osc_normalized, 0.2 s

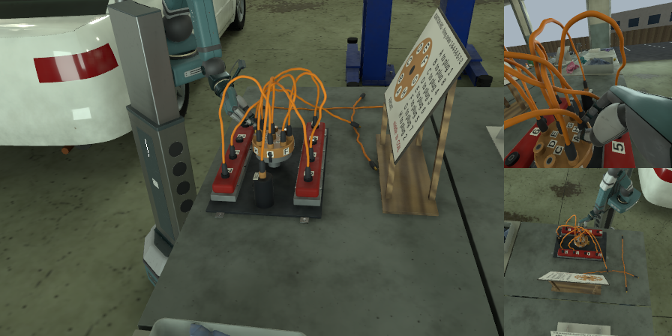R 7 -505 1009, 43 -59 -68, -81 -59 0, 4, tips 10 32 124, 17 56 125, 7 45 63. Base. Camera -732 -1519 1660, 48 68 -55, 79 -61 -7

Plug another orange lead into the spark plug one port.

[0.000, 0.000, 0.000, 0.000, 0.000, 0.000, 1.00, 0.000, 0.000, 0.000, 0.000, 0.000, 0.000, 0.000, 0.000, 0.000, 0.000, 0.000, 0.000]
